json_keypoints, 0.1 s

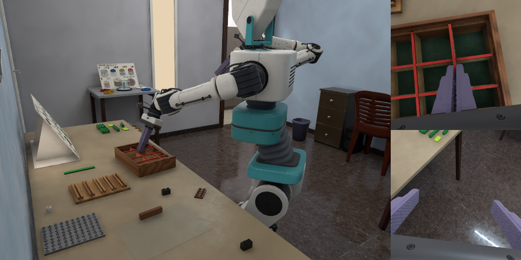R 352 -401 377, 68 3 -73, -7 -99 -11, 128. L 581 87 50, 21 40 -89, 88 -47 0, 3. Base. Camera -183 1135 553, 39 -87 -30, -91 -42 1
{"right": {"points": [269.9, -404.8, 465.2, 356.7, -327.4, 385.5, 346.6, -474.1, 369.3]}, "left": {"points": [555.6, 38.4, 156.9, 591.1, 81.1, 49.9, 570.7, 92.0, 50.0]}, "base": [0.0, 0.0, 0.000]}

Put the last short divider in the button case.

{"right": {"points": [269.7, -404.8, 465.2, 356.5, -327.4, 385.5, 346.4, -474.2, 369.4]}, "left": {"points": [555.6, 38.5, 147.9, 599.4, 76.6, 40.8, 562.3, 96.4, 41.0]}}
